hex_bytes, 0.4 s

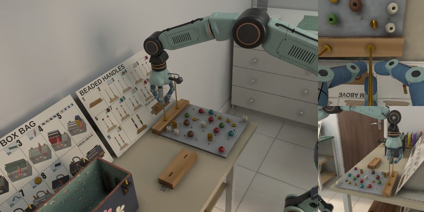R -53 681 1044, 1 100 -1, -90 0 -43, 13, tips 0 -15 145, 12 7 145, -12 7 145. Base. Camera 1610, -6 56 83, 99 10 0

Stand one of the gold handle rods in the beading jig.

7FA802923800800800DA78007AE8288648358327A5838831800800800
